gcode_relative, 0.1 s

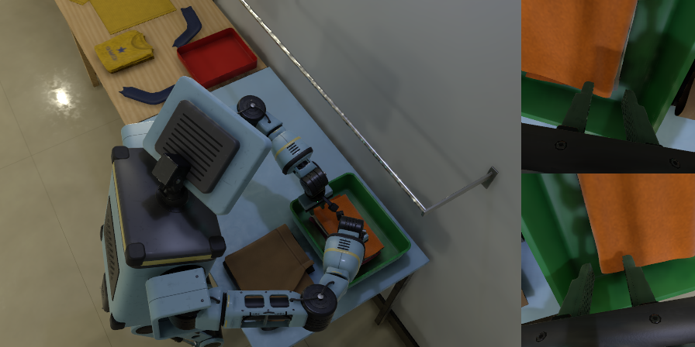R 587 -93 117, 15 4 -99, 95 26 15, 34. L 534 98 114, 14 4 -99, -96 -25 -15, 34. Base. Camera 112 -726 1730, 14 53 -84, 96 -26 -1

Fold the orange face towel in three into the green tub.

T1 G91 G1 X-4.5 Y-1.0 Z12.8 A0.2 B-1.0 C0.0 S40.0
T2 G91 G1 X-4.0 Y-1.2 Z12.4 A0.2 B-1.0 C0.0 S39.7
